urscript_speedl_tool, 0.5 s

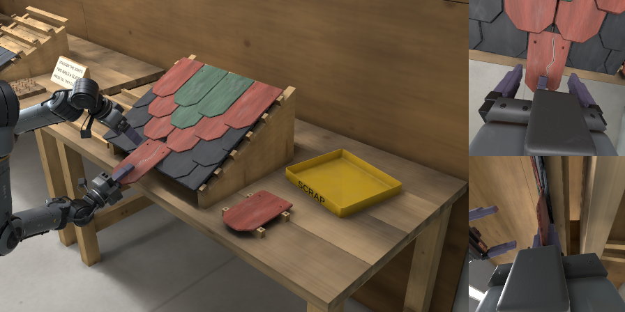R -350 833 1422, 67 -33 66, 23 94 23, 9. L -347 710 1427, 40 83 39, 70 0 -71, 94. Base. Camera 902, -1 49 87, 100 2 0

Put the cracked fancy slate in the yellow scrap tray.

speedl(in_tool([-0.001, -0.013, -0.064, -0.01, 0.00, -0.01]), a=5) # right
rq_move(255) # right
speedl(in_tool([0.000, 0.000, 0.000, 0.00, 0.00, 0.00]), a=5) # left
rq_move(0) # left
set_base([-0.001, 0.000, 0.000])
